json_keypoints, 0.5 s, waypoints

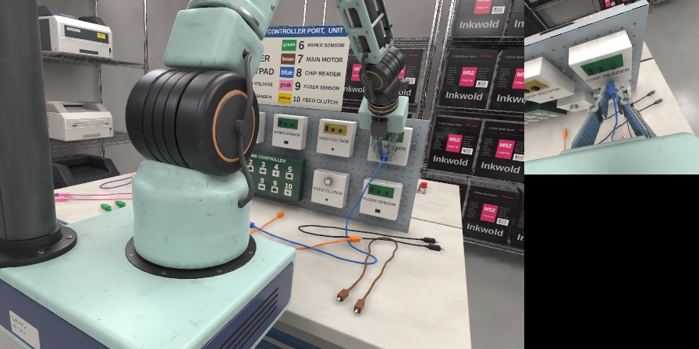R 658 -102 232, 73 0 -68, 0 -100 0, 15. Base. Camera -254 -241 369, 85 46 -24, 49 -87 7
{"arm": {"points": [569.8, -102.3, 314.3, 657.6, -84.8, 232.4, 657.5, -119.6, 232.3]}, "base": [0.0, 0.0, 0.000]}

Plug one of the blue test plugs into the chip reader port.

{"arm": {"points": [575.0, -101.8, 314.0, 663.0, -91.6, 232.5, 663.0, -111.6, 232.5]}, "base": [-0.1, 0.1, 0.000]}
